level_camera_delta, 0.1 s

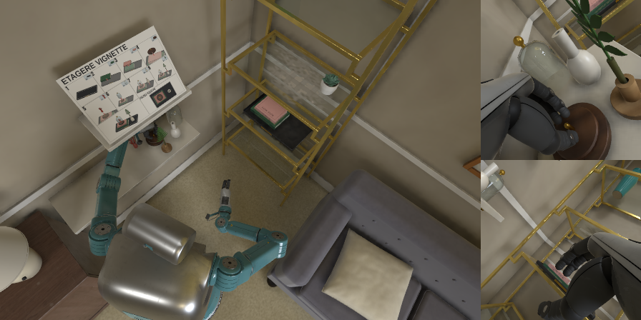R -3 1382 516, 9 68 72, 8 -73 68, 53, tips 15 13 124, 21 80 125, 4 81 125. L -422 1325 804, 10 99 4, -56 8 -83, 22, tips 15 -28 124, 21 -65 125, 4 -65 125. Base. Camera 2169, 5 89 44, 100 -5 0

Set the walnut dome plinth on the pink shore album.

R500500500500500500501t500500500i500500500m500500500 L500507500t500501500i500500500m500500500 B500500500
